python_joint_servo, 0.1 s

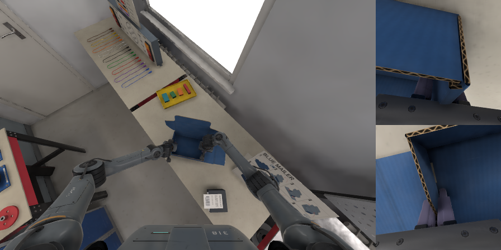R joints 19 13 -41 61 -57 -58 102, 378 -122 16, -10 2 -100, 24 97 0, 7. L joints 33 29 -90 76 -10 -40 87, 434 112 23, 43 -12 -90, 22 98 -2, 22. Torso joints 709. Base. Head 0 69. Camera 216 0 967, 36 0 -93, 0 -100 0
right.servo_j([0.328, 0.229, -0.714, 1.058, -0.990, -1.015, 1.775])
right.gripper.move(0.007)
left.servo_j([0.578, 0.498, -1.570, 1.329, -0.179, -0.704, 1.512])
left.gripper.move(0.022)
torso.move(0.709)
base.move(0.000, 0.000, 0.000)
head.move(0.000, 1.200)

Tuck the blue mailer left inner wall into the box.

right.servo_j([0.311, 0.253, -0.743, 1.110, -0.949, -1.018, 1.770])
right.gripper.move(0.000)
left.servo_j([0.572, 0.491, -1.600, 1.302, -0.111, -0.686, 1.488])
torso.move(0.708)
